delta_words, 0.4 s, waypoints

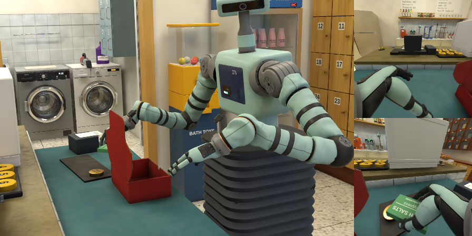R -286 486 1708, -20 77 -61, -95 0 31, 34, tips 13 7 105, 13 70 106, 5 37 53. L 13 408 1207, -47 71 53, 75 0 67, 81, tips 13 10 103, 18 -89 104, 3 -90 105. Base. Camera 588, 0 21 98, 100 2 0

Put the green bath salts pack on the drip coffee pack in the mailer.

R right 80 up 25 near 46 ccw 24 close 15t501519498i501482497m500500500 L right 0t500500500i500500500m500500500 B500500500
